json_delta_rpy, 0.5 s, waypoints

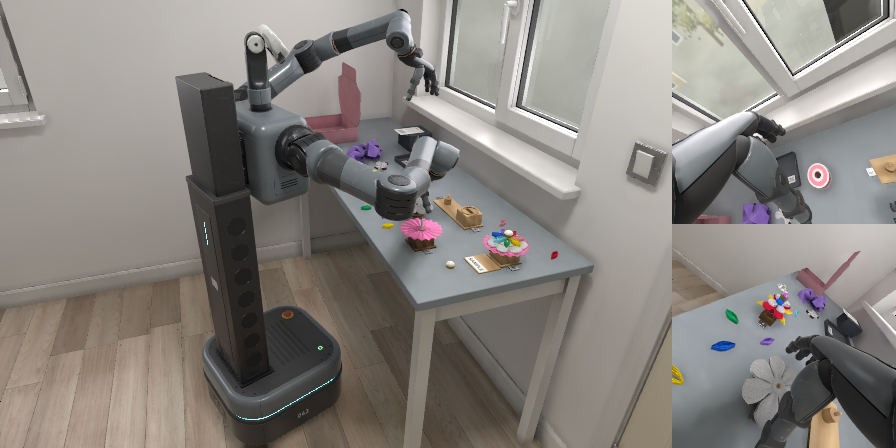R 459 -263 48, -1 0 -100, 32 95 0, 96, tips 17 -24 116, 30 117 116, 6 120 117, -19 118 115. L 596 -113 349, 0 0 -100, -100 0 0, 96, tips 17 13 122, 29 -106 123, 6 -107 125, -18 -107 121. Base. Camera -576 -1232 757, 51 71 -49, 81 -59 -1

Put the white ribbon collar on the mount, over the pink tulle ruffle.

{"right": {"position": {"x": 0.0, "y": 0.0, "z": -11.9}, "rotation": {"roll": 0.0, "pitch": -0.1, "yaw": 0.0}, "thumb": {"thumb_x": 0.1, "thumb_y": 4.3, "thumb_z": 1.8}, "index": {"index_x": -0.1, "index_y": -4.6, "index_z": 2.6}, "middle": {"middle_x": 0.0, "middle_y": -5.6, "middle_z": 4.2}, "ring": {"ring_x": 0.9, "ring_y": -4.5, "ring_z": 2.5}}, "left": {"position": {"x": -0.1, "y": 0.2, "z": 0.1}}}
